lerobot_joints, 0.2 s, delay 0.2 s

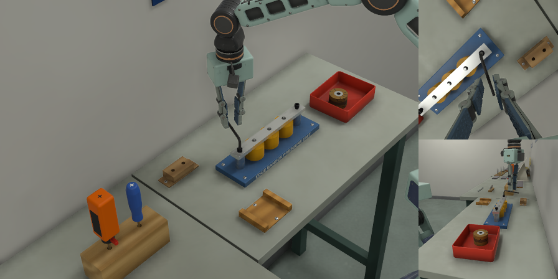R joints -40 43 1 74 -1 63 50, 479 394 132, 0 0 -100, 13 99 0, 22. Torso joints 384. Base. Camera -704 1002 1199, 69 -32 -65, -45 -89 -4
{"j1.pos": -40.4, "j2.pos": 42.8, "j3.pos": 1.4, "j4.pos": 74.2, "j5.pos": -1.0, "j6.pos": 63.0, "j7.pos": 49.5, "grip.pos": 16, "t1.pos": 384.5, "forward.pos": 0.0, "left.pos": 0.0, "turn_left.pos": 0.0}

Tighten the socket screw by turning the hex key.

{"j1.pos": -40.4, "j2.pos": 43.0, "j3.pos": 1.4, "j4.pos": 74.3, "j5.pos": -1.0, "j6.pos": 62.7, "j7.pos": 49.5, "grip.pos": 16, "t1.pos": 384.4, "forward.pos": -0.1, "left.pos": 0.1, "turn_left.pos": 0.0}
